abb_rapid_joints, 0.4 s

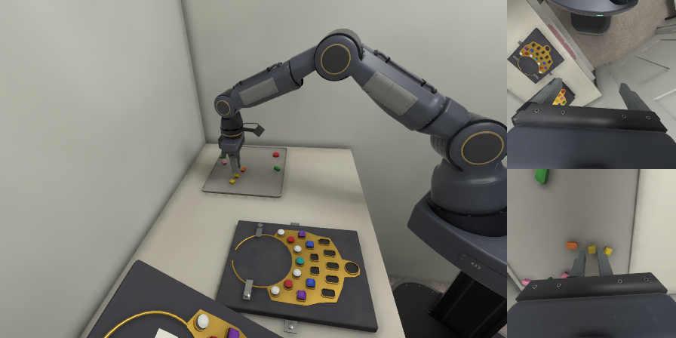R joints 52 43 -14 55 0 65 -10, 338 -708 45, 0 0 -100, 78 62 0, 22. L joints -42 24 5 55 -17 115 42, 376 31 467, 0 0 -100, 0 100 0, 110. Torso joints 505. Base. Camera 722 -117 518, -50 -65 -57, -77 64 -5
T_ROB_R: MoveAbsJ [52.4,43.5,-14.4,55.1,0.5,64.5,-10.1], vmax, fine, tool0;
T_ROB_R: g_MoveTo 21.9;
T_ROB_L: MoveAbsJ [-42.1,24.2,5.1,54.7,-17.3,115.2,41.6], vmax, fine, tool0;
T_ROB_L: g_MoveTo 110.0;
Set_torso [505.4];
Set_base [0.0,0.0,0.0];

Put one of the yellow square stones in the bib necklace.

T_ROB_R: MoveAbsJ [52.8,45.4,-14.4,55.2,0.8,62.6,-9.8], vmax, fine, tool0;
T_ROB_R: g_MoveTo 21.6;
